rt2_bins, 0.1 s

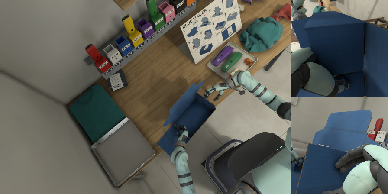R 477 -35 110, -13 73 -67, 57 61 56, 47, tips 13 10 104, 17 69 105, 3 69 105. L 459 219 42, 80 -1 -60, -9 99 -14, 0, tips 13 -34 104, 17 -43 105, 5 -44 104. Base. Camera 245 323 1268, 38 -5 -92, -56 -81 -19

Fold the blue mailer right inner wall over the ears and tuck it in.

0 128 133 125 122 109 133 90 128 127 128 128 128 128 128 128 128 128 128 128 128 128 128 255 128 128 128 128 128 128 128 128 128 128 128 128
